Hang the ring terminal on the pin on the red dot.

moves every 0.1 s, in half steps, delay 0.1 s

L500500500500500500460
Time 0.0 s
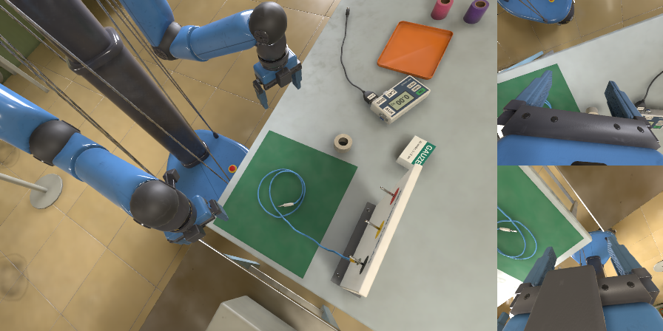C565 R439658278500600500413500450094e370608317 L488658366500600500587500550094e418623397

L505500497501504498460
L514498494502508494460
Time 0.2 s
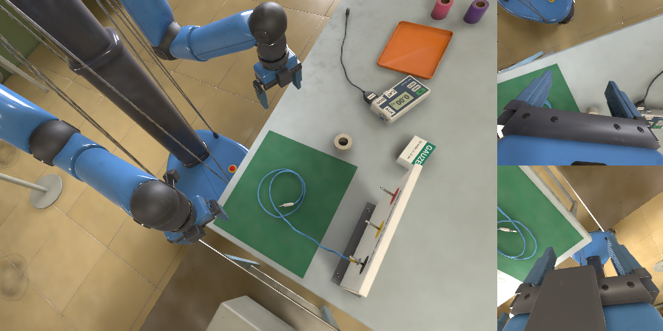C565 R439658278500600500413500451094e370608317 L488658366500600500587500549094e418623397

L529498485506516487500
L548500478510526480460
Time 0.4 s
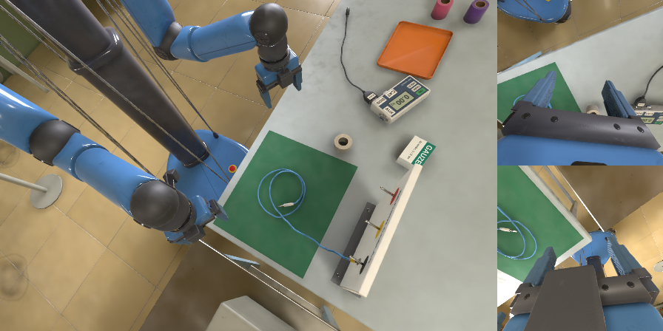C565 R439658278500600500413500450094e370608317 L490658365503600501589497546076e418623396

L563500466514538473468
L572498456515548467500
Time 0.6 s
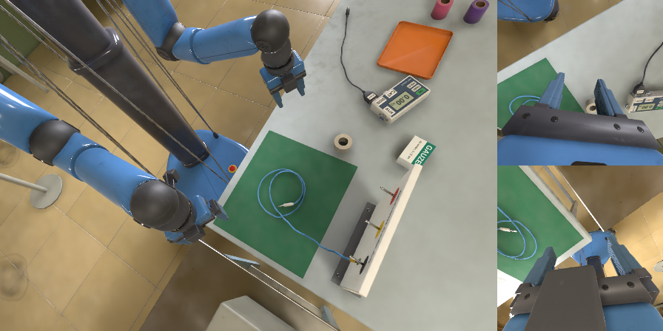C565 R439658278500600500413500450094e370608317 L496658362512599504593487534047e420623395

L577496444518554464500
L575494440523556463500
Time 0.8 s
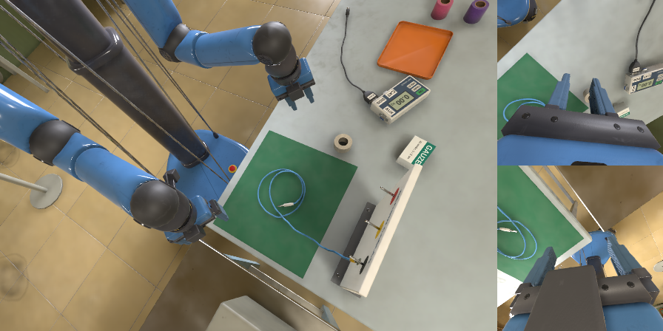C565 R439658278500600500413500450094e370608317 L504658357526596507595473515036e423623394

L567494431525558461500
L560494425525558461500
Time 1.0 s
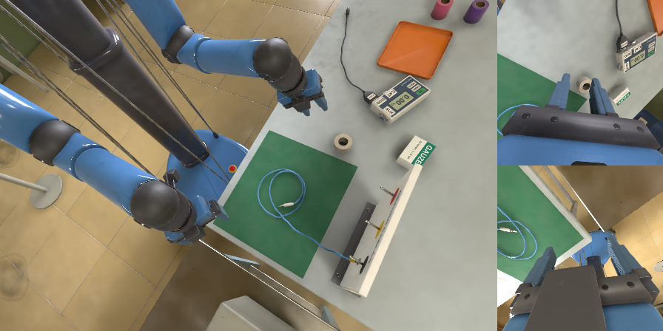C565 R439658278500600500413500450094e370608317 L512657350540591509591460492036e426623392

L551488419527558464500
L544480415527556464500
